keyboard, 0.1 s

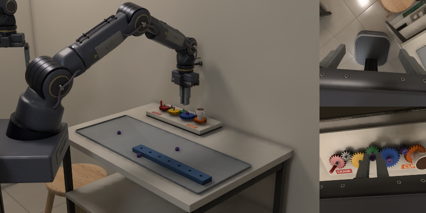R 96 531 1622, -1 100 0, 66 0 -75, 13. L -572 373 1602, 0 100 0, 100 0 3, 110. Base. Camera 615, 0 32 95, 100 1 0

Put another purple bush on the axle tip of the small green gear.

R> x13
